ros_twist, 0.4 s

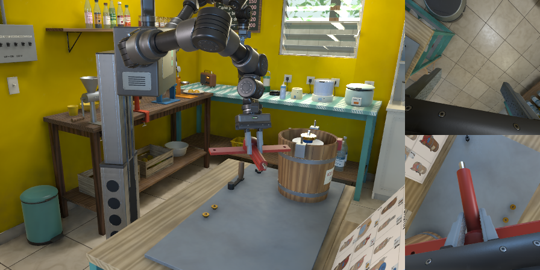R 515 -413 261, 11 -35 -93, -95 -30 0, 25. L 450 473 526, 0 0 -100, 0 100 0, 110. Base. Camera 466 -1469 640, -11 95 -30, 99 12 1

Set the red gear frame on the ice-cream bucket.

right_twist: {linear: {x: 0.122, y: 0.157, z: 0.125}, angular: {x: -0.01, y: -0.05, z: 0.61}}
right_gripper: {position: 0.001}
left_twist: {linear: {x: 0.000, y: 0.000, z: 0.000}, angular: {x: 0.00, y: 0.00, z: 0.00}}
left_gripper: {position: 0.110}
cmd_vel: {linear: {x: 0.000, y: 0.000}, angular: {z: 0.000}}
